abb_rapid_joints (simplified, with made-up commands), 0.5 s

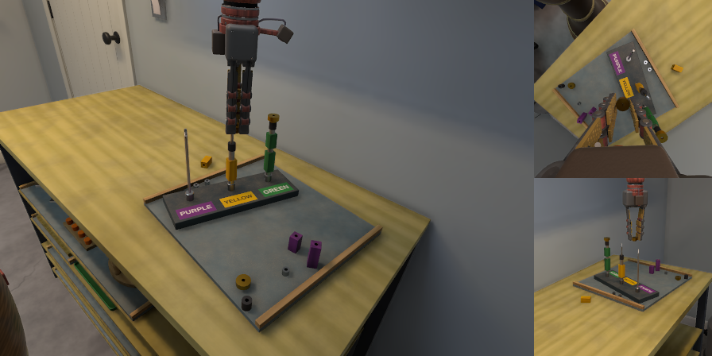R joints 20 17 29 84 0 50 -152, 599 -203 240, 0 1 -100, 75 67 0, 26. Torso joints 323. Base. Camera 107 -547 496, 74 40 -54, 51 -85 8
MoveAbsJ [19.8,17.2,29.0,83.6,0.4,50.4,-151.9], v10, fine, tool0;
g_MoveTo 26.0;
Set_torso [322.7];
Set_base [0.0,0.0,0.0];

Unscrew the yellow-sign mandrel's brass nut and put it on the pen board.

MoveAbsJ [23.0,19.9,32.9,85.1,0.4,42.5,-113.0], v200, fine, tool0;
g_MoveTo 21.3;
Set_base [0.1,0.0,0.0];
